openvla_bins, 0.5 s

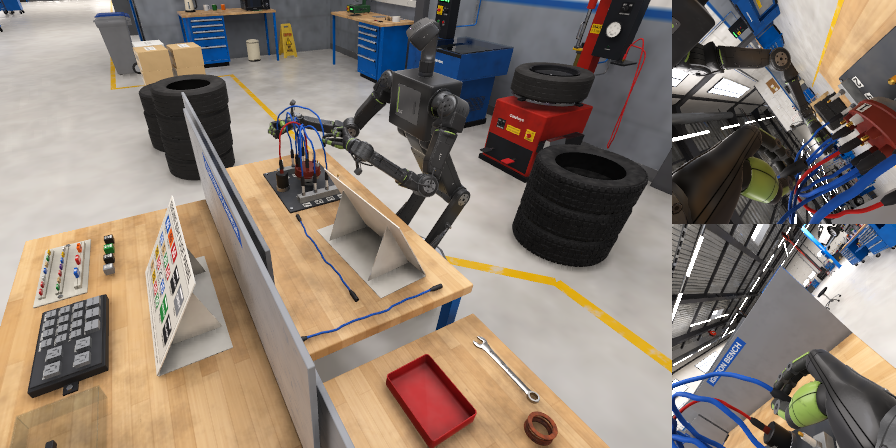R -279 -442 1753, 17 58 -80, -99 7 -16, 10, tips 16 34 124, 24 58 125, 7 59 125, -10 43 56, -22 42 51. L -44 -360 1553, -95 -17 27, -32 57 -76, 10, tips 15 -34 124, 24 -59 126, 6 -58 125, -10 -43 56, -22 -42 51. Base. Camera 1708, 0 -81 -59

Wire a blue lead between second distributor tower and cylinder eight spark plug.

134 164 107 122 128 125 0 128 128 128 128 128 128 128 128 128 128 128 128 128 128 128 101 151 156 128 128 128 0 128 128 128 128 128 128 128 128 128 128 128 128 128 128 128 128 128 128
